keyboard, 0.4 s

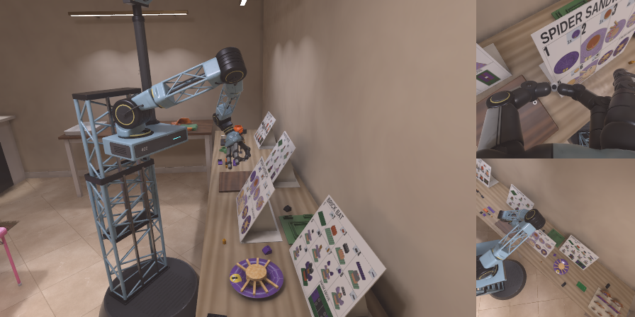R 29 552 1488, 46 81 -37, -57 -4 -82, 10, tips 0 -20 158, 30 110 168, 0 13 160, -30 110 168. Base. Camera 792, -1 34 94, 100 2 0

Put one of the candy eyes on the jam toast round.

> d1 r43 s85 i1 e3 l1 x10
